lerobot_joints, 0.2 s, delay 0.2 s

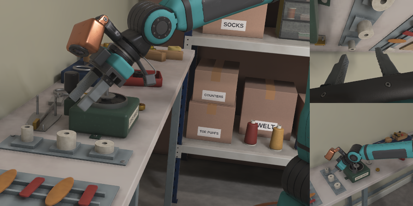R joints -61 0 107 -4 30 6, 430 639 108, 37 58 -72, -85 53 0, 56. Camera -197 1373 414, 49 -82 -30, -84 -53 7
{"j1.pos": -60.6, "j2.pos": -0.2, "j3.pos": 106.6, "j4.pos": -4.3, "j5.pos": 30.0, "j6.pos": 5.7, "grip.pos": 51}

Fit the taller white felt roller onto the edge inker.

{"j1.pos": -61.2, "j2.pos": 2.4, "j3.pos": 107.1, "j4.pos": -0.4, "j5.pos": 26.5, "j6.pos": 0.7, "grip.pos": 51}
